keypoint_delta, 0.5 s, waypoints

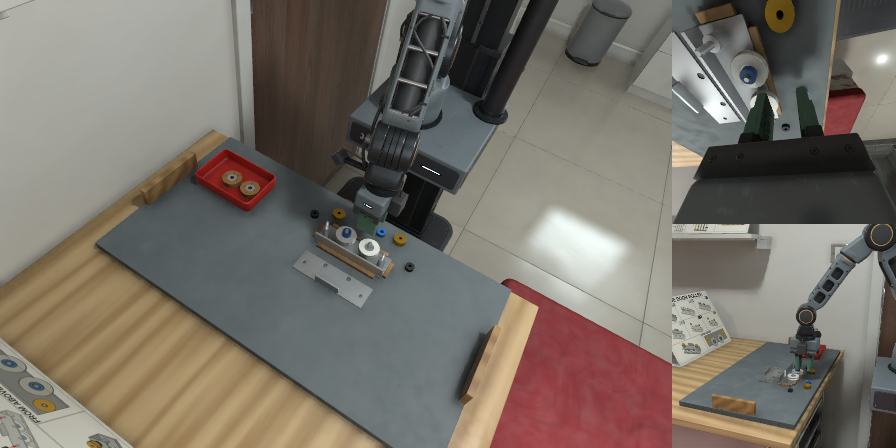R 147 652 530, 0 100 -1, 53 1 85, 30. Camera 726, 9 78 62, 99 -12 0

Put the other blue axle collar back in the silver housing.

R530522509500500502500500502
